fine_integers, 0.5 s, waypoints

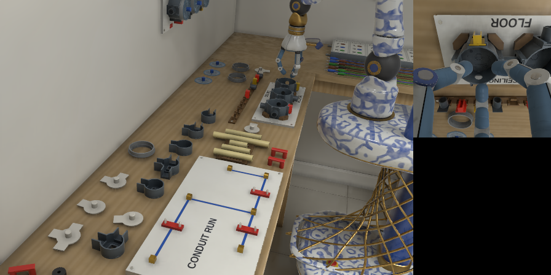R 361 -111 91, 0 0 -100, 51 86 0, 29, tips 0 -22 147, 19 11 147, -20 11 146. Base. Camera 255 1476 655, 22 -84 -49, -96 -28 5
36140,-11065,9136,-8379,-30250,24,2877,0,-2233,14661,1923,1135,14669,-1960,1101,14631,0,0,0

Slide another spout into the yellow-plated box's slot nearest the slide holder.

48739,-7885,8244,-8371,-30259,-2,2850,0,-2164,14665,1873,1096,14672,-1902,1066,14626,2,-16,-1
